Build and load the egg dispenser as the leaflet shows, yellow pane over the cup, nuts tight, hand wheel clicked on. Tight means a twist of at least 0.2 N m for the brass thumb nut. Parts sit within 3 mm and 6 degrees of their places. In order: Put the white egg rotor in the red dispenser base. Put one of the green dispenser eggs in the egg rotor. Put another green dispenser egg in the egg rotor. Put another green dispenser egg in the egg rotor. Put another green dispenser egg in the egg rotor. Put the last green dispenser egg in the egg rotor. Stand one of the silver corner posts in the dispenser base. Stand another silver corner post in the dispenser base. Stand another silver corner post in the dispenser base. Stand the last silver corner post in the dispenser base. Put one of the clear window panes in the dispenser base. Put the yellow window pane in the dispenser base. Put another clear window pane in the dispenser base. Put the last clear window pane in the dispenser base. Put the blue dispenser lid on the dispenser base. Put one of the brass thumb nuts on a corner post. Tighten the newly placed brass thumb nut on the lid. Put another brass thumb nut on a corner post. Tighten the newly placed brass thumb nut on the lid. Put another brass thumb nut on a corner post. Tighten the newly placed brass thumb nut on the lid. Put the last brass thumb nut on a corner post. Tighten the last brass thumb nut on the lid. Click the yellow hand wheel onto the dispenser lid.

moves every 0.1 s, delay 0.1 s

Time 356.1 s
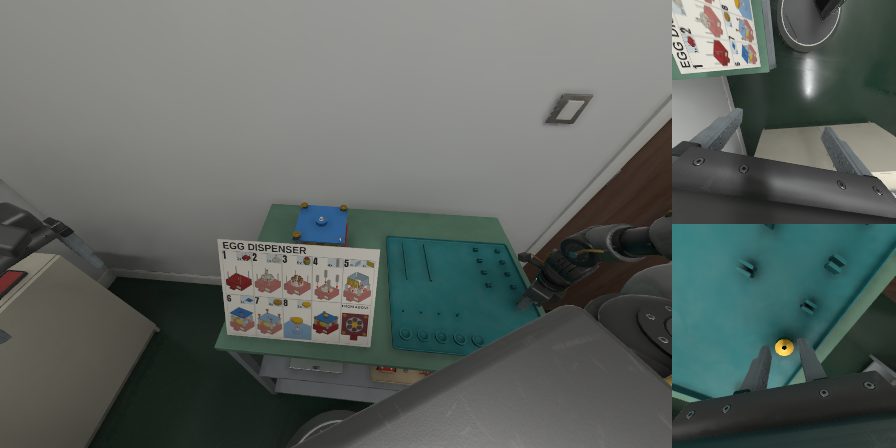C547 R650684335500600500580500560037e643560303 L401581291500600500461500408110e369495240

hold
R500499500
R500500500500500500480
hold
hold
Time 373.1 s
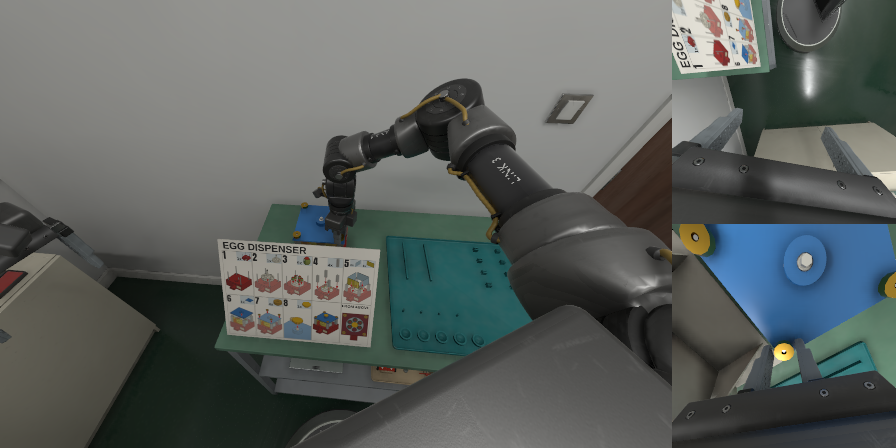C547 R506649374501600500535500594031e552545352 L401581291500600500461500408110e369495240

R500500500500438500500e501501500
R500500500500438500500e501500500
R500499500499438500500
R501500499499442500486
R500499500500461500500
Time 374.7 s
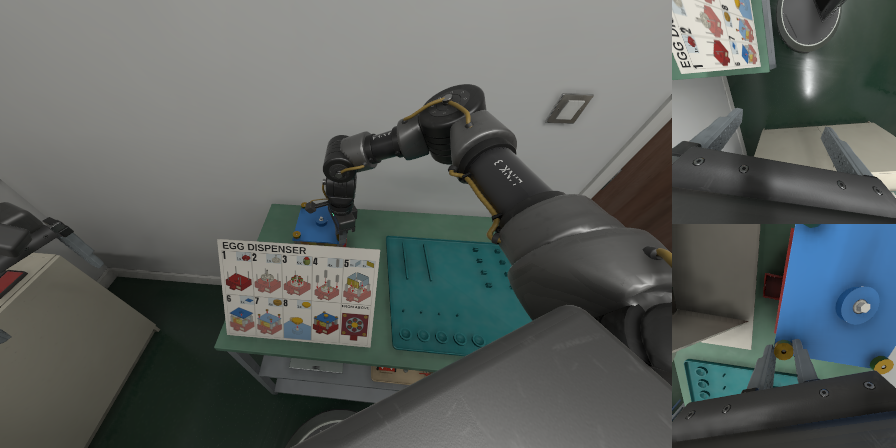C547 R506649374500600500479500598025e554547352 L401581291500600500461500408110e369495240

R499500500500561500500
R499500500500562500500
R499500500500562500500
R500500500500562500500e505510499
R500500501501563500500e501502500
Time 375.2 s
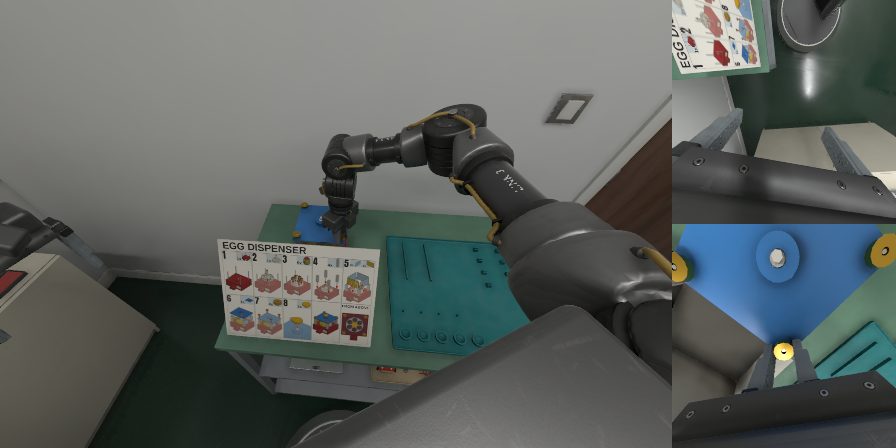C547 R506649374501600500574500568025e556554352 L401581291500600500461500408110e369495240

R500500501501562500500
R500500501500562500500e499500501
R500500501500562500500
R500500501500562500500e500498500
R500500501500562500500
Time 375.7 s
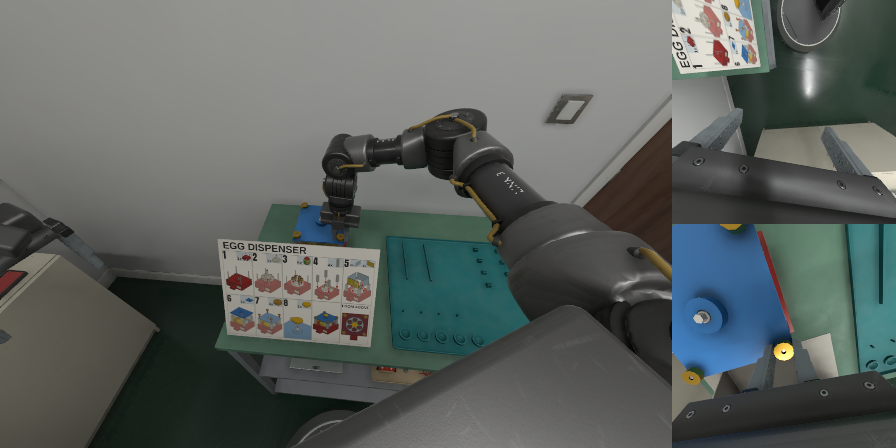C547 R506649374500600499595500470025e557556352 L401581291500600500461500408110e369495240

R501500501500562500500e500498501
R501500501500563499500e501500499
R501500501500562499500e499498500
R501500500500562499500e499500500
R501499500500562500500e500498501
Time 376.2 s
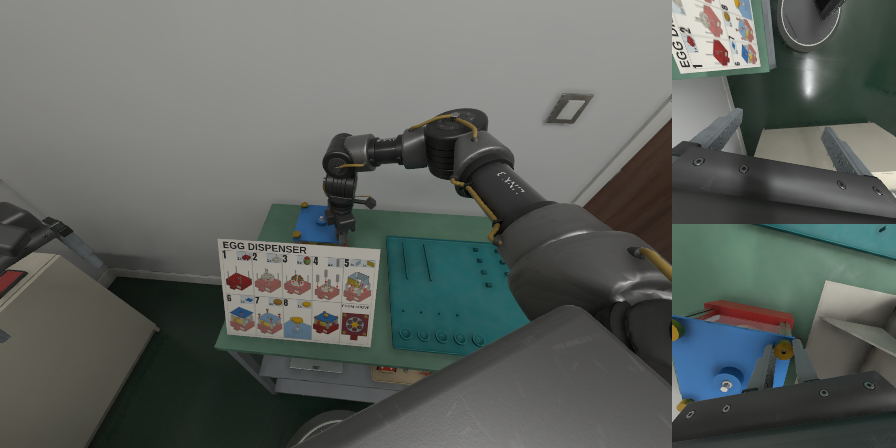C547 R506649374500600500521500402025e557556352 L401581291500600500461500408110e369495240

R501499500500562500500
R501499500500561500500e500500501
R501499500500562500500e499497501
R501499500500561500500e498496501
R501499500500558500510
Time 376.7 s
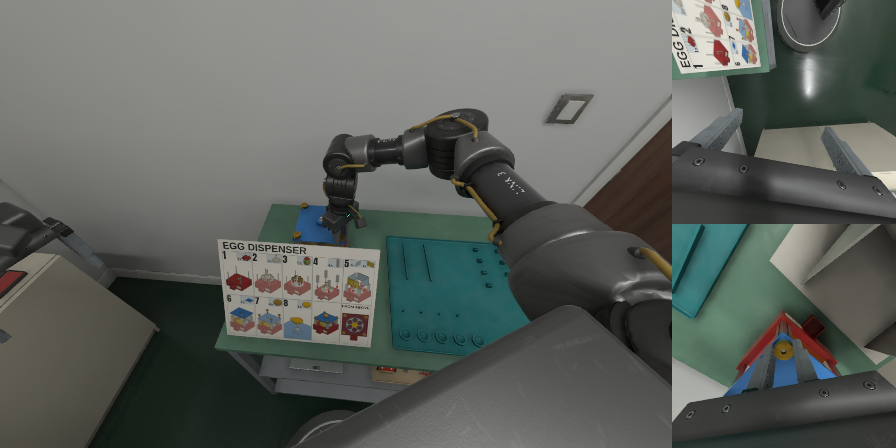C547 R506649374499600500434500425025e558556352 L401581291500600500461500408110e369495240

R501499499500539500506
R500499499500513500500
R500500499500479500500
R499500500500454500500
R500500500500441500500e496485500
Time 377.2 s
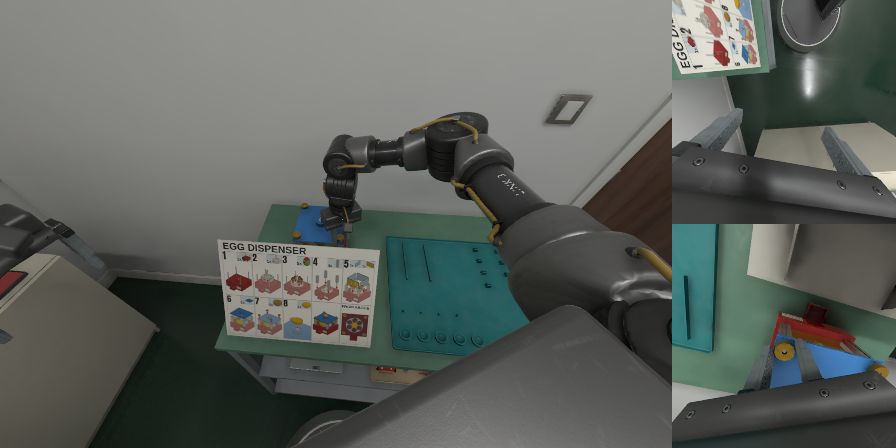C547 R506649374500600500408500461031e558557352 L401581291500600500461500408110e369495240

R500500500500439500500
R501500499500439500500
R500499499500438500500
R500499500500439500500e492486499
R500500500500438500500
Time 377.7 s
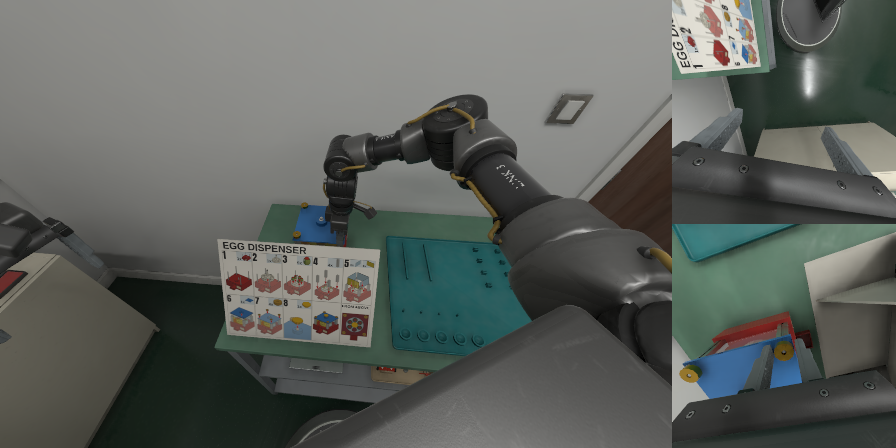C547 R506649374499600500495500400031e556551352 L401581291500600500461500408110e369495240

R500500500500438500500
R500500500500438500500
R500499500500438500500e495496499
R500499500500438500500e499500500
R501500500500439500500e500502500
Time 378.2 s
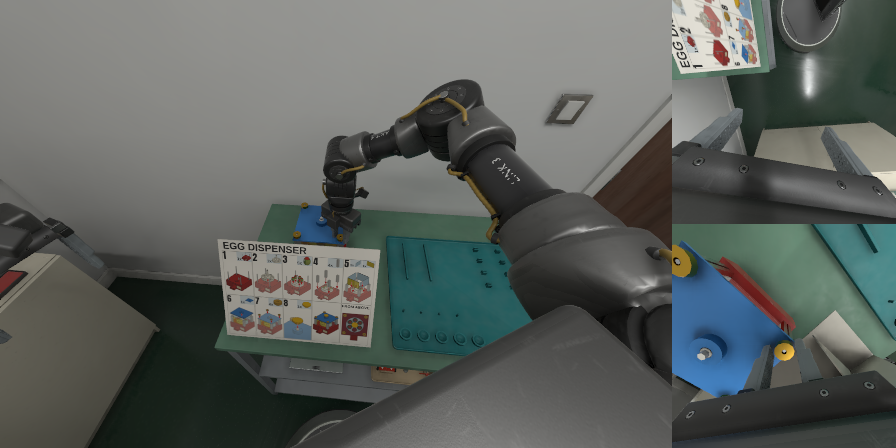C547 R506649374500600499584499446031e552545352 L401581291500600500461500408110e369495240

R501500500500438500500
R500500500500438500500e500500500
R499499500500438501500
R500500500500438501500e501501500
R500499500500439500500e503501501
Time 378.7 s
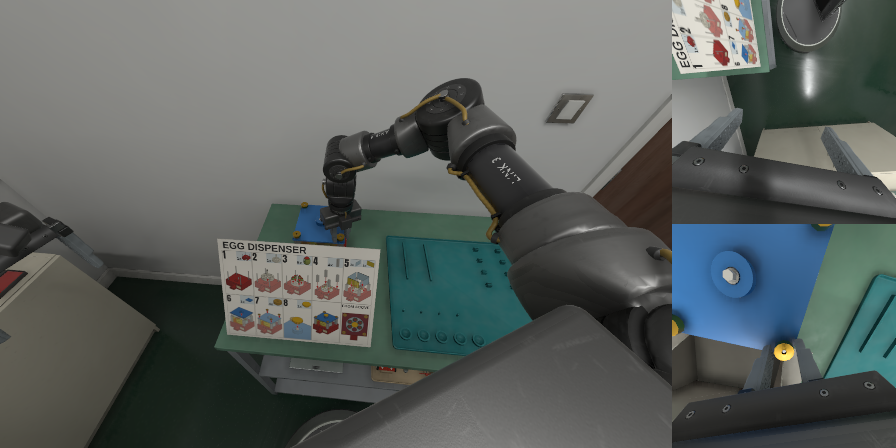C547 R506649374500600500589500546031e552545352 L401580291500600500461500408110e369495240

R501500500500439500500
R501501500500438500500e500500500
R500500500500438500500e500500500
R500500499500438500500e501503500
R500499500500438500500e501501500
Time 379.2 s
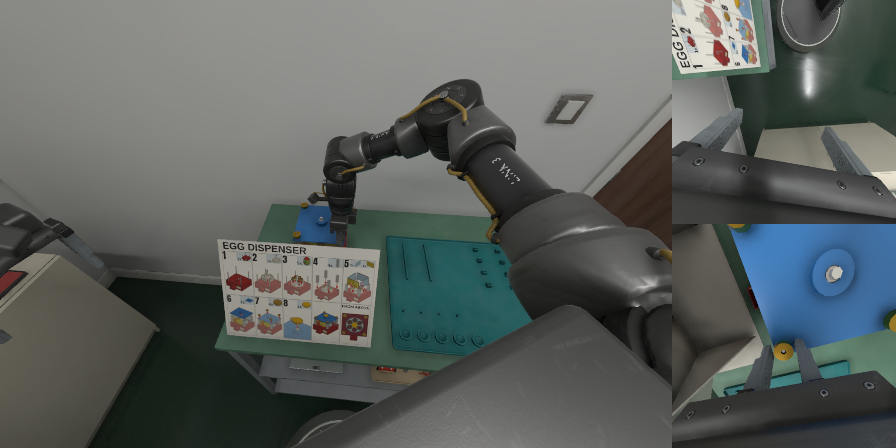C547 R506649374500600500505500600031e552545352 L401581291500600500461500408110e369495240

R500500500500438500500
R500500500500438500500
R500500500500442500487
R500499500500462500500
hold
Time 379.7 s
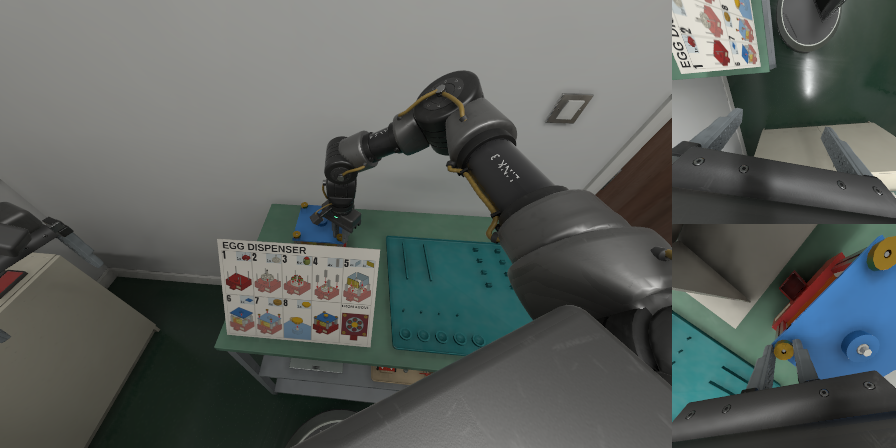C547 R506649374500600501423500564026e551542351 L401580291500600500461500408110e369495240

R500499499499497500500
hold
R500499499500500500493
R500499499500500500504
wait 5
R500499499500523500500
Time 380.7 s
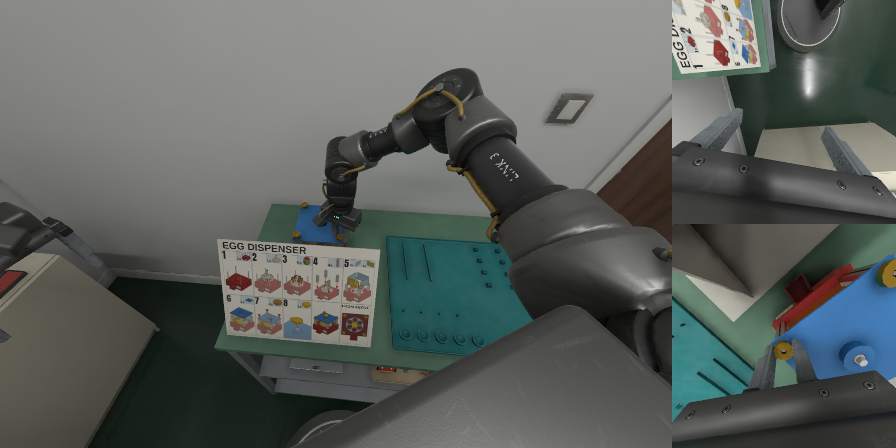C547 R506649374500600500415500552024e550541351 L401581291500600500461500408110e369495240

R500499499500547500500
R500499499500561500500
R500499499500562500500
R499499500500561500500
R499499500500562500500
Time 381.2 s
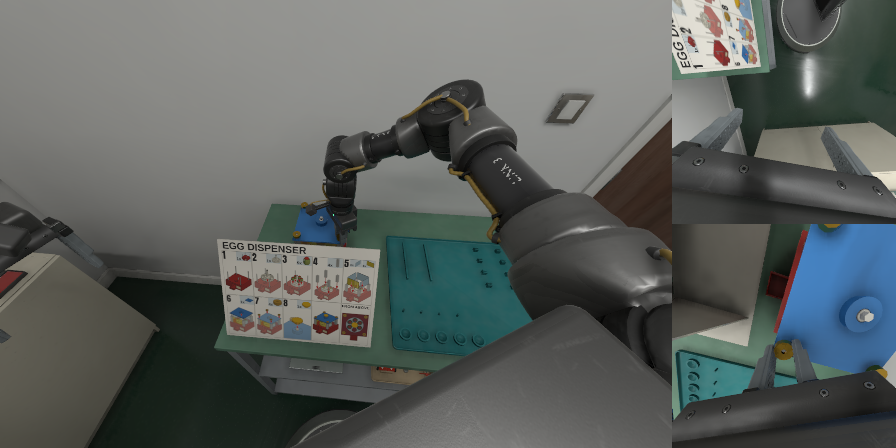C547 R506649374500600500468500595024e553546352 L401581291500600500461500408110e369495240

R499499500500562500500
R499499500500562500500
R499499500501562500500
R499499500501562500500
R500499501501561500500e503507500
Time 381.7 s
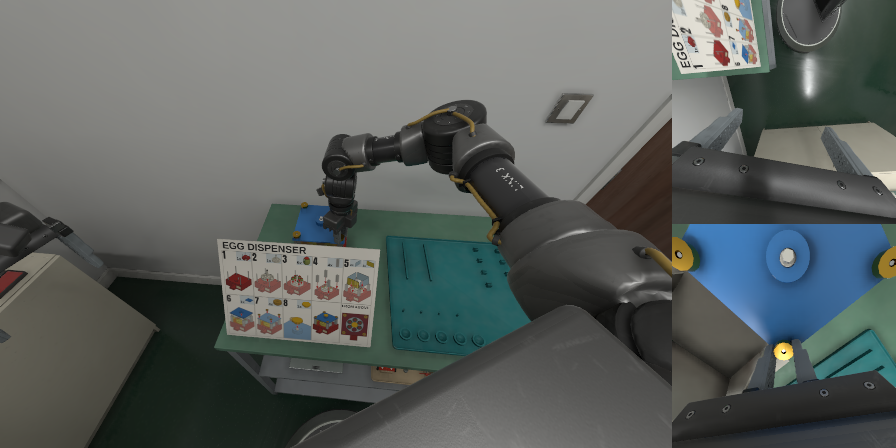C547 R506649374501600500567500575024e556553352 L401581291500600500461500408110e369495240

R500499501500562500500e501503500
R500499501500562500500e500498500
R500499501501562500500e501499500
R500499501501562500500e500500501
R500499501500562500500e501501500
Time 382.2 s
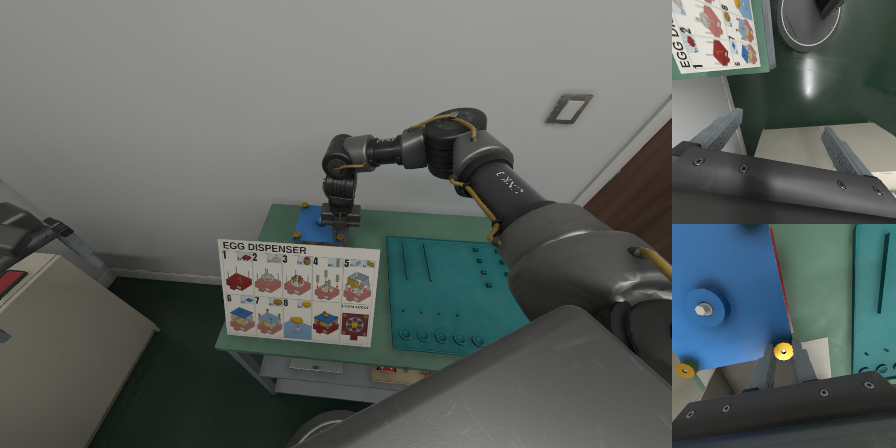C547 R506649374500600499598500480024e557555352 L401581291500600500461500408110e369495240

R500499501500563500500e500499500
R501499501500563500500e500500501
R501499501500562499500e499499500
R501499500500562499500e500501500
R501499500500562499500e498496500
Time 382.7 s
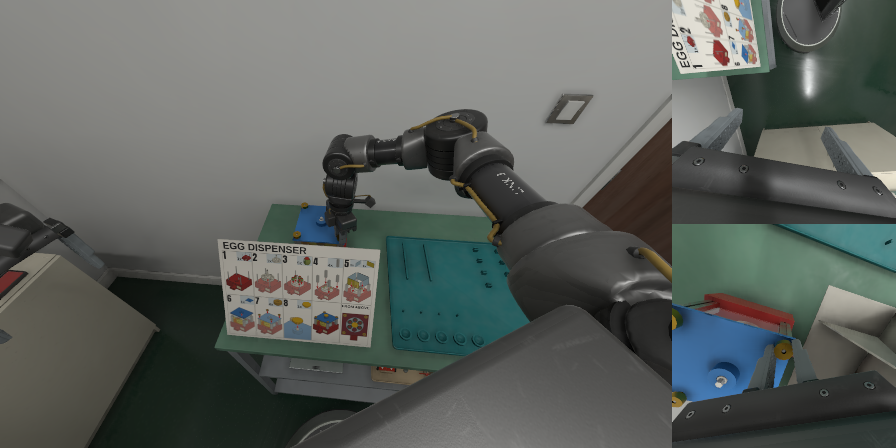C547 R506649374500600500531500405024e557556352 L401581291500600500461500408110e369495240

R501499500500562500500
R501499500500561500500e501498500
R501499500500562500500
R501499500500562500500e500496500
R501499499500558500510
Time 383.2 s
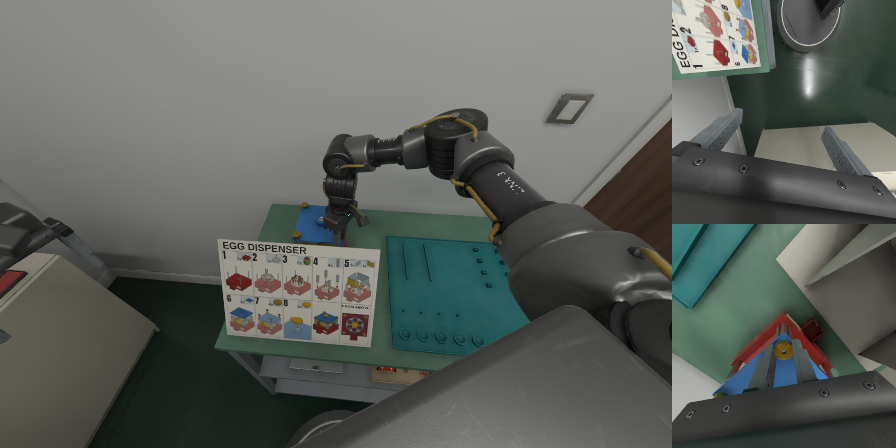C547 R506649374500600500434500425024e558556352 L401581291500600500461500408110e369495240

R501499499500539500508
R501499499500513500500
R500499499500479500500e497494501
R499499499500454500500
R499499500500441500500
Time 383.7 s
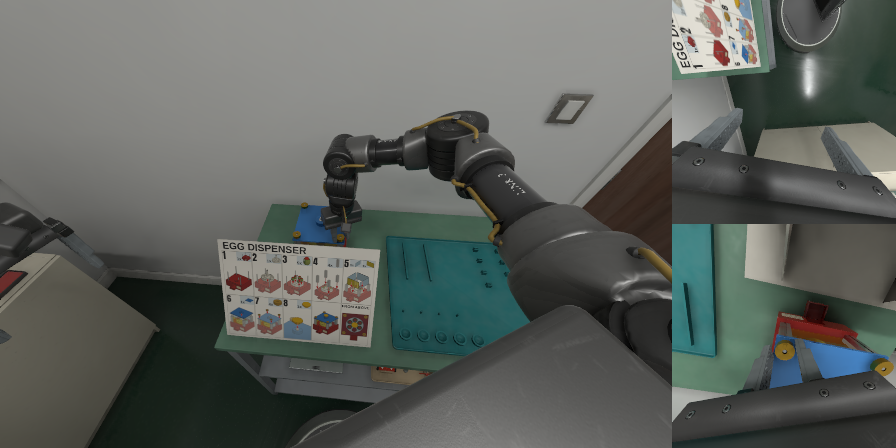C547 R506649374500600500408500461032e558556352 L401581291500600500461500408110e369495240

R500500500500439500500e495486500
R500500500500439500500
R501500500500438500500
R500500500500438500500e494486500
R500499500500438500500
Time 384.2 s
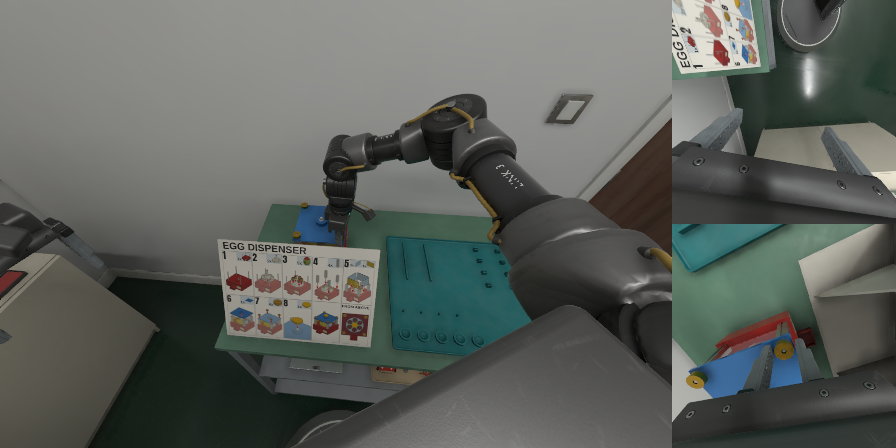C547 R506649374500600500485500401032e555550352 L401581291500600500461500408110e369495240

R500499499500438500500
R500500500500438500500e495494499
R500500500500438500500e499500500
R501500500500439500500
R501500500500438500500e500501500
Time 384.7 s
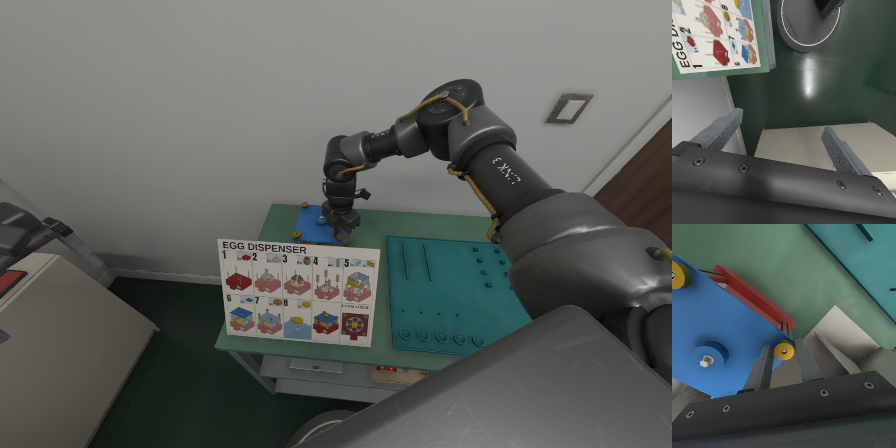C547 R506649374500600500578500438032e553545352 L401581291500600500461500408110e369495240

R500500500500438500500e500501500
R500499500500438500500
R500499500500438500500e500500500
R500500500500439500500
R501501500500439500500e501502500
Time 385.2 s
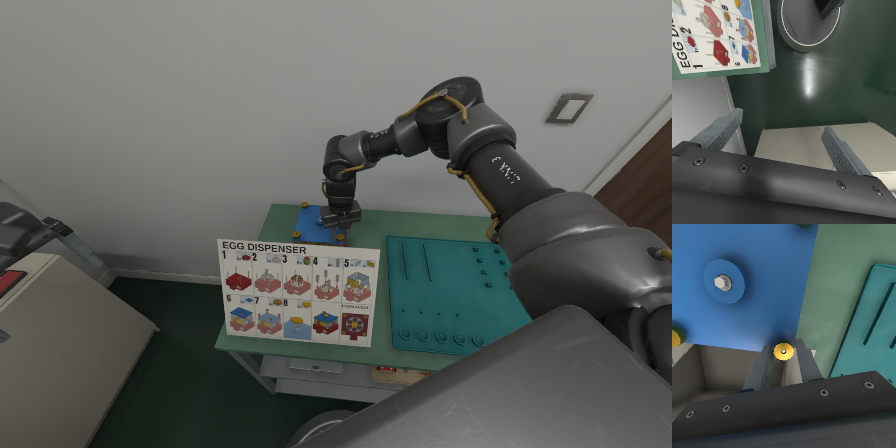C547 R506648374501600500593499537032e552544352 L401581291500600500461500408110e369495240

R500500500500438501500e501499500
R500500499500438500500e501501500
R500499500500439500500e500501500
R500500500500439500500e500500500
R500499500499438500500e500501500
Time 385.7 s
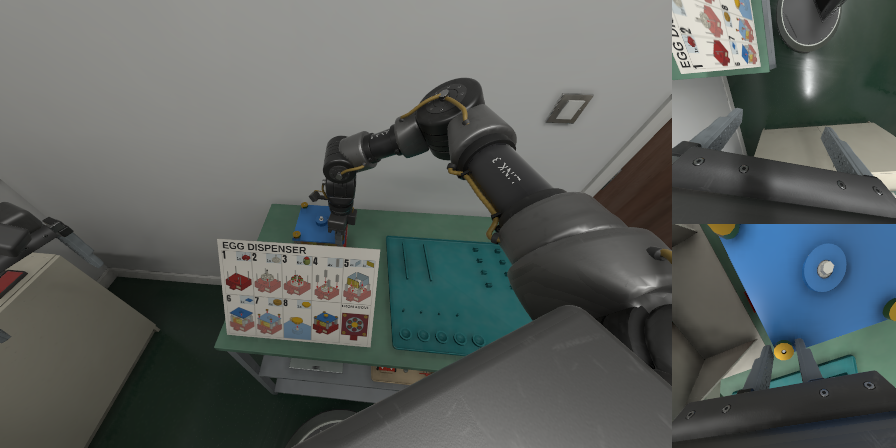C547 R506649374501600501515499599032e552545352 L401580291500600500461500408110e369495240

R500500500500438500500e501502500
R500500500500439500500
R501500500500442500486
R500500500500462500500
R500500499
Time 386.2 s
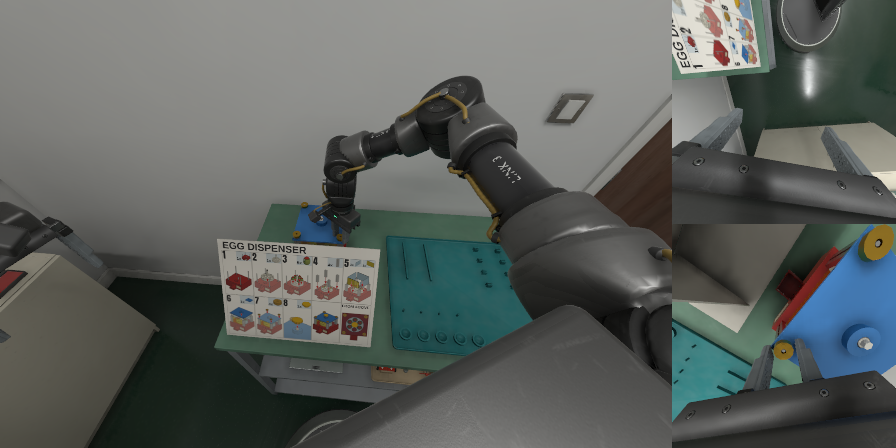C547 R506649374500600501423500564032e552543351 L401580291500600500461500408110e369495240

hold
hold
R500499499499500500492
hold
hold
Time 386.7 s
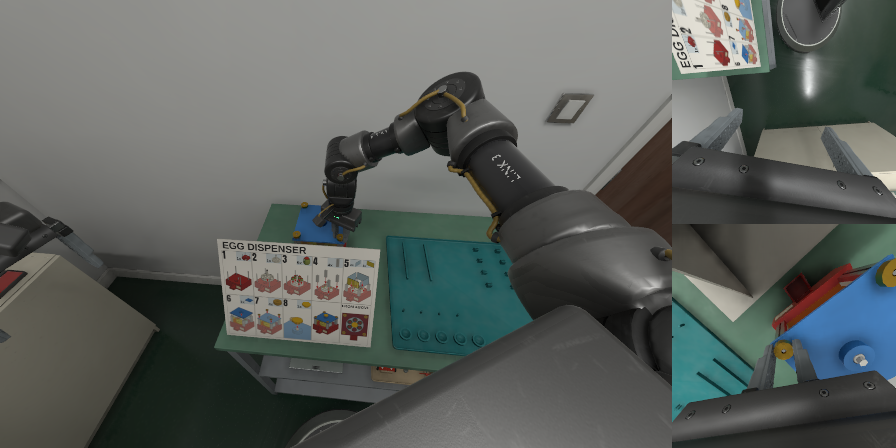C547 R506649374500600501415500552025e551542351 L401580291500600500461500408110e369495240

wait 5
R500498498
hold
R500498498500500500500
hold
hold
R500498498500523500500
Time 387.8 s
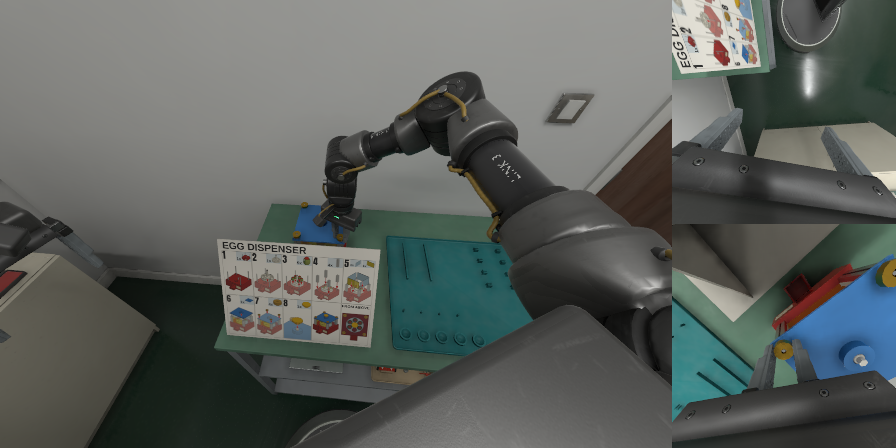C547 R506649374500600500415500552025e551542351 L401580291500600500461500408110e369495240

R500498498500547500500
R500498498500560500500
R499498498500562500500
R499498499500562500500
R499498499500563501500
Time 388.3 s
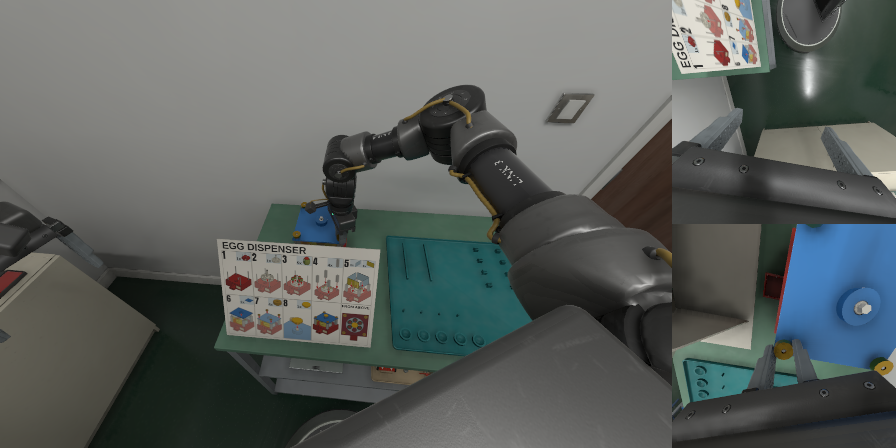C547 R506649374501600500478500597025e554547351 L401580291500600500461500408110e369495240

R499498499500563501500
R499498499500563501500
R499498499500562500500
R499498499500562500500e502508500
R500498500500562500500e501502500
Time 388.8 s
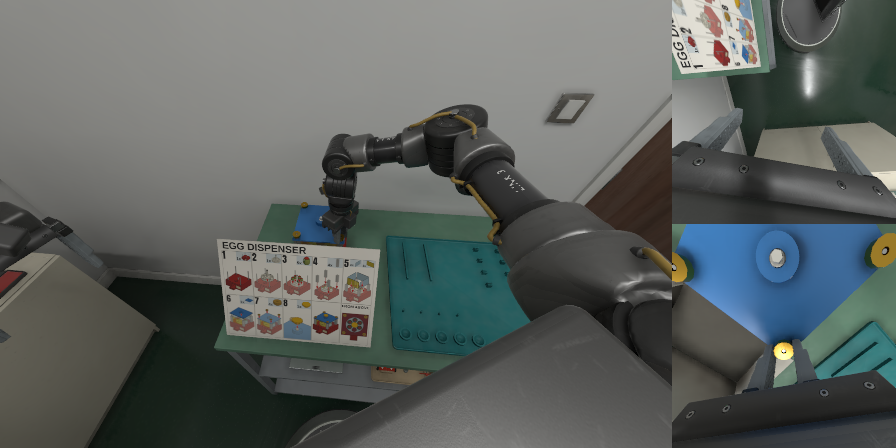C547 R506649374500600500574500568024e557554352 L401580291500600500461500408110e369495240

R500498500500562500500e502499499
R500498500500562500500e501500500
R500498500500562500500e501500500
R500498500500563500500e501500500
R500498500501563500500e501498500
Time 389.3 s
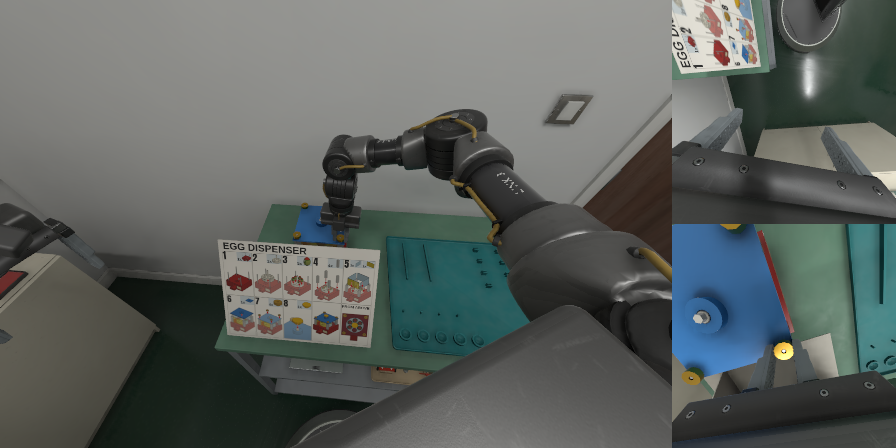C547 R506649374500600499598500481024e557556352 L401581291500600500461500408110e369495240

R500498500501562500500e500499501
R500498500500561500500e499498501
R501498500500562500500e501500500
R501498499500562500500e500500501
R501498499500562500500e500500501
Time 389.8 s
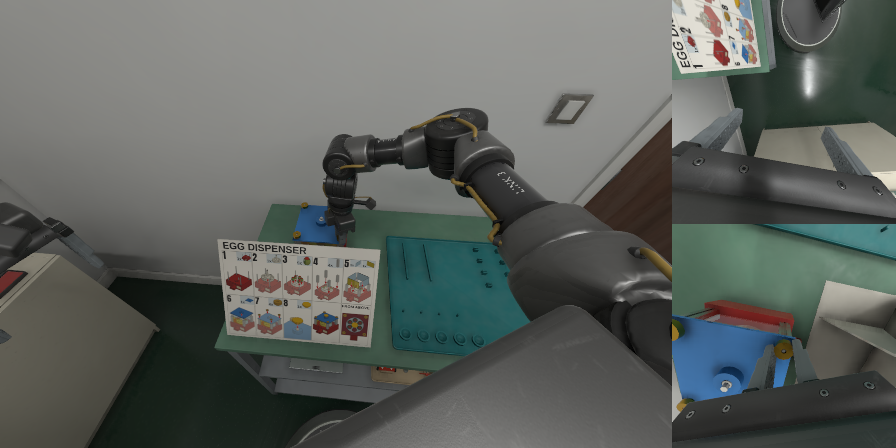C547 R506649374500600500521500402024e557555352 L401581291500600500461500408110e369495240

R501498499500561500500e499498501
R501498499500562500500e500498500
R501498499500559500500e498497501
R500498499500540500500
R500499499500518500500
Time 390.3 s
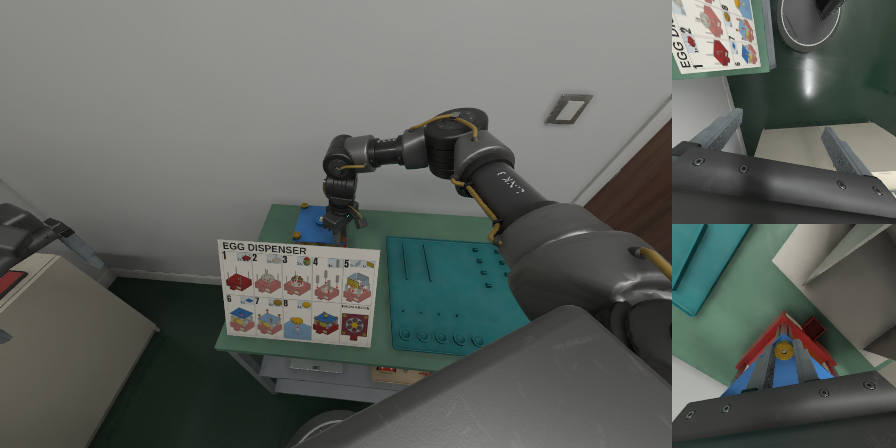C547 R506649374500600500430500429026e557555352 L401581291500600500461500408110e369495240

hold
hold
hold
R500499500500515500500
R500499500500527500500
R500499500500523500500
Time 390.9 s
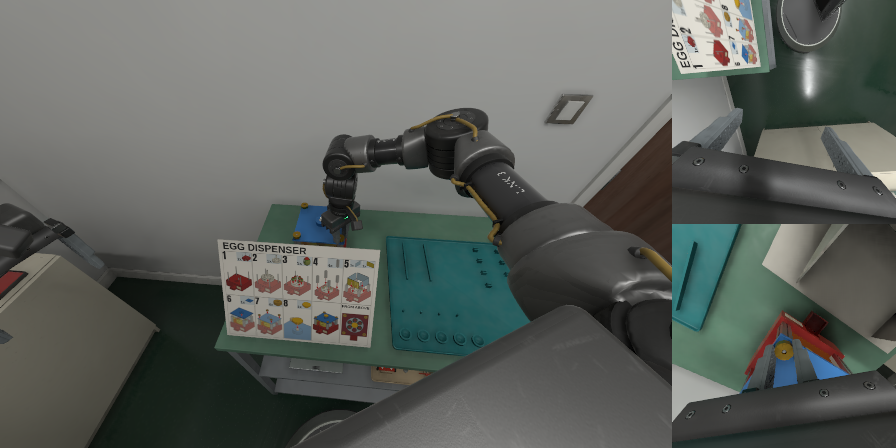C547 R506649374500600501421500439024e557556352 L401581291500600500461500408110e369495240

R500499499500510500504
Re500498500
hold
hold
hold
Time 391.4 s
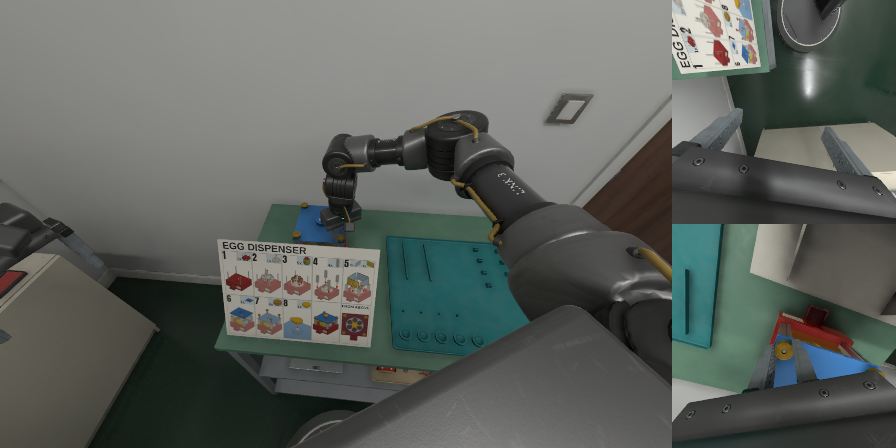C547 R506649374500600501410500456024e558556352 L401581291500600500461500408110e369495240

hold
R500499500500501500510
hold
R500500500
hold
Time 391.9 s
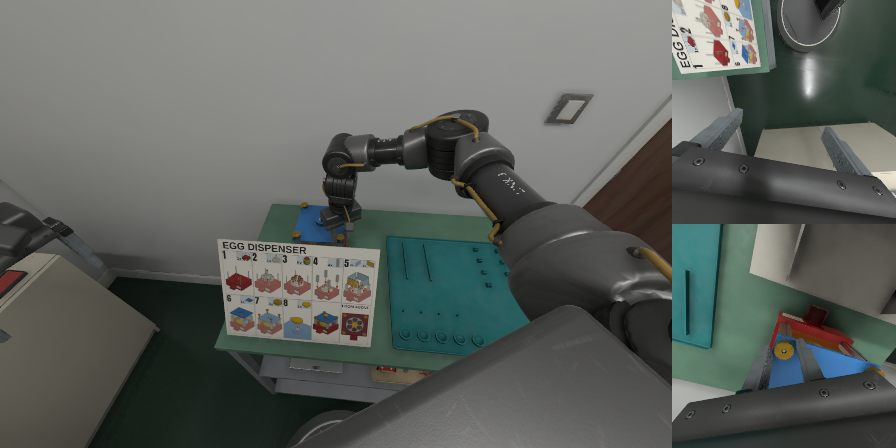C547 R506648374500600501410500457034e558556352 L401581291500600500461500408110e369495240

hold
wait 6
R501494500
R503487499e503485501
R513477494500501501500e516475501 Le500500501
R525473487499502500524e530475500
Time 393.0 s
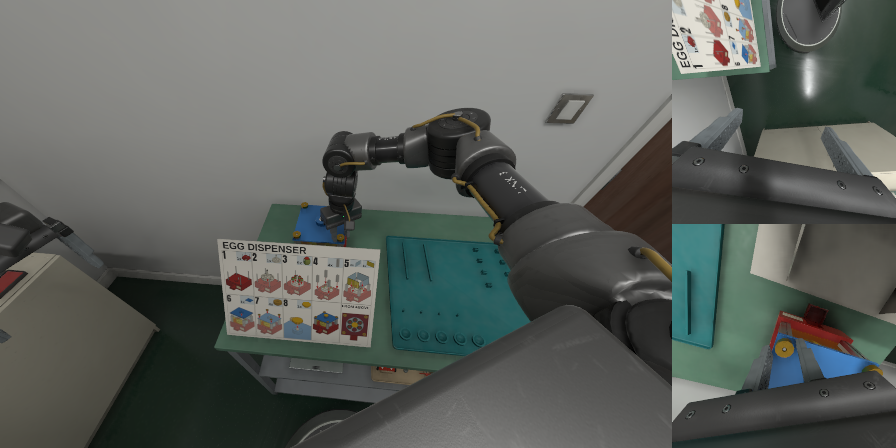C547 R506647374500600501410500457034e558554352 L401581291500600500461500408110e369495240

R540477480499503500500e547482498
R550486476500504500500e552485494
R555492474500504500500e555484491
R555495473499504500500e555488487
R555495472499504500500
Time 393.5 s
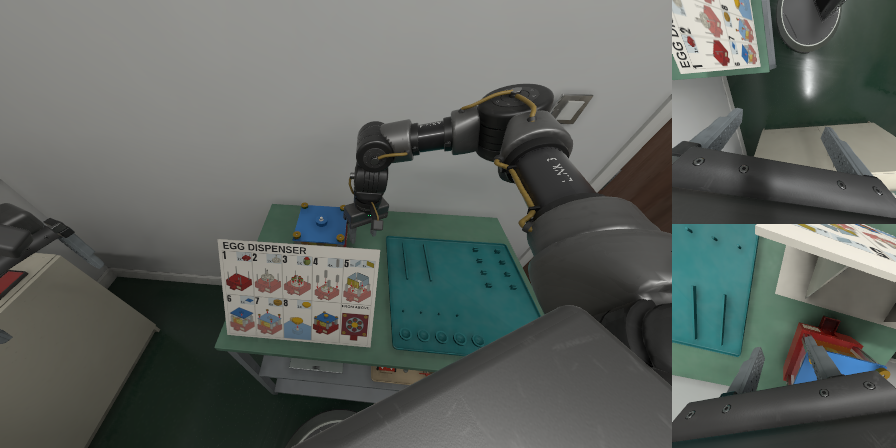C547 R525638365500600501408500461058e579545350 L401581291500600500461500408110e368495240

R555499472499504500500
R553501473500504500500
R555507473499504499500
R554512474499504499500
R554515474499504500500e550510468
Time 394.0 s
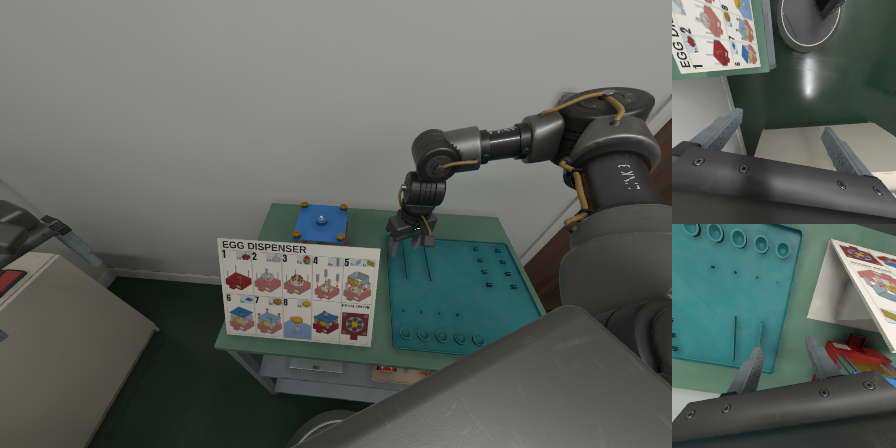C547 R551637351499600500405500467058e606544340 L401580291500600500461500408110e369495240

R552517474500504500500e549510465
R552516473500504500500e547513461
R552516473500504500500
R552517474500505500500
R552517474500505500500
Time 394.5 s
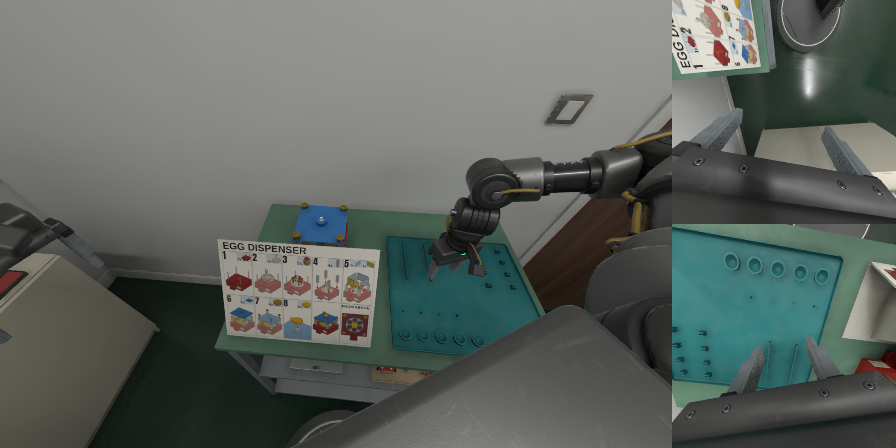C547 R577645338499600500403499474058e630551321 L401581291500600500461500408110e369495240

R553517474500504499500
R552516474500504499500
R552516474500504500500
R552516474500504500500
R552517474500504500500e520504444
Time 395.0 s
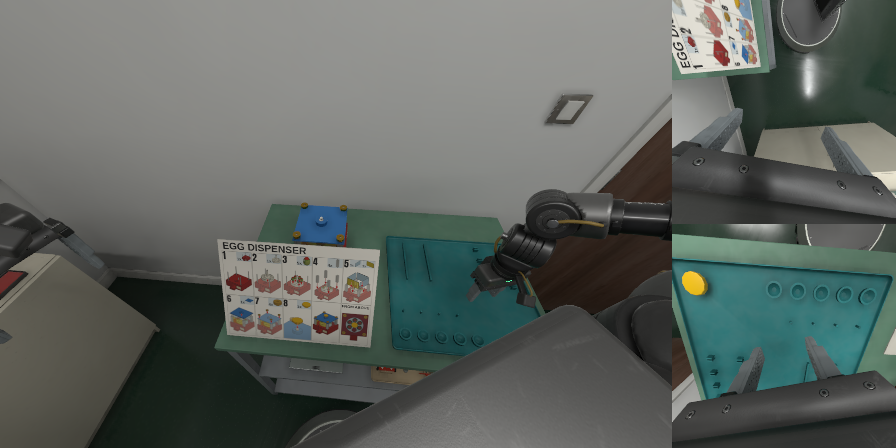C547 R603654325500600500402499481058e647555295 L401581291500600500461500408110e369495240

R552517474500504500500
R552516475500504500500
R553516474500504499500
R552517474500504499500e506500460
R546519477501504500500
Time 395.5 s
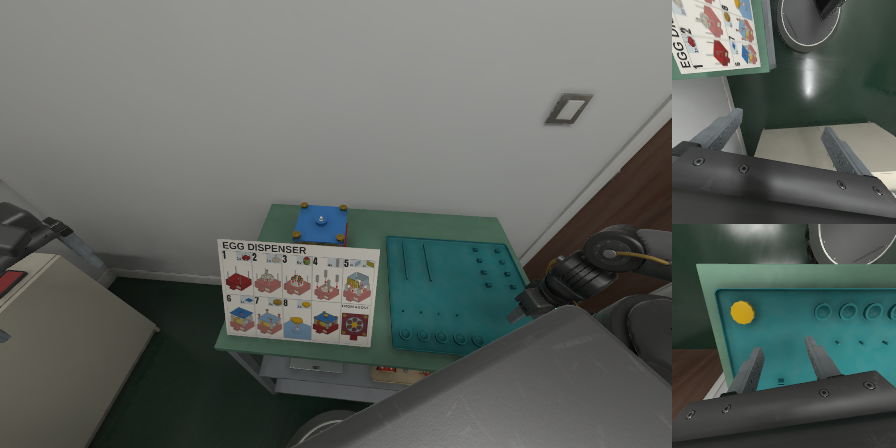C547 R628662312499600499401499488058e654555271 L401581291500600500461500408110e369495240

R538521481501504500500
R524520488
R511517495
R503510500
R500504501
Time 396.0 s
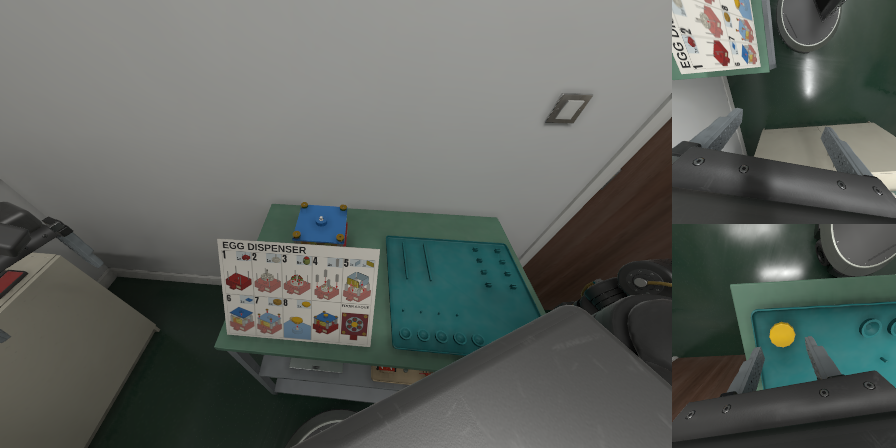C547 R644670304499600500400499492058e654557263 L401580291500600500461500408110e369495240

hold
hold
hold
R500506499500498500500
R500512500500495500500
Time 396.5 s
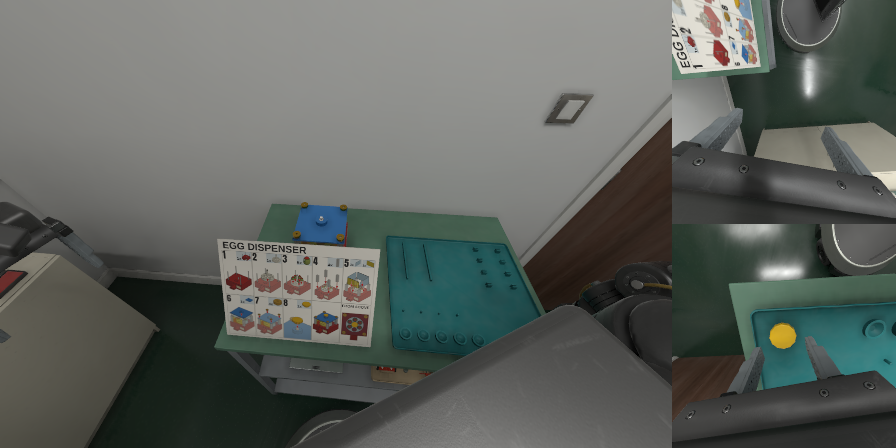C547 R644672304500600500400500492058e654557264 L401580291500600500461500408110e369495240

R501521501500492500500
R502525501500491500500e495496538
R503523500e492490549
R500517498500497500500e491491545
R498509499500499500500
